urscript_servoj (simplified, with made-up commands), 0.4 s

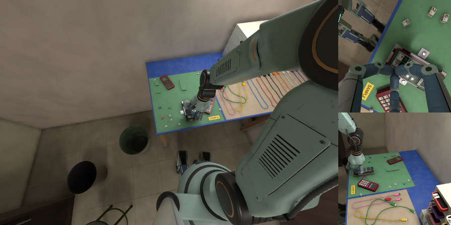R joints -10 13 130 7 36 -9, 289 83 33, -16 7 -98, 96 24 -14, 7, tips 0 -13 133, 9 5 133, -10 6 133. Torso joints 217. Base. Camera 34 213 619, 41 2 -91, 5 -100 0
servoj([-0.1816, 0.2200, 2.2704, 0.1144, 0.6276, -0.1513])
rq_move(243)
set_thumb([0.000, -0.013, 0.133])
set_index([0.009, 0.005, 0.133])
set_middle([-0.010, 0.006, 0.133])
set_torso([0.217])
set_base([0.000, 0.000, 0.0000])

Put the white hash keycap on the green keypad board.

servoj([-0.1811, 0.2212, 2.2683, 0.1146, 0.6281, -0.1539])
set_thumb([0.000, -0.014, 0.133])
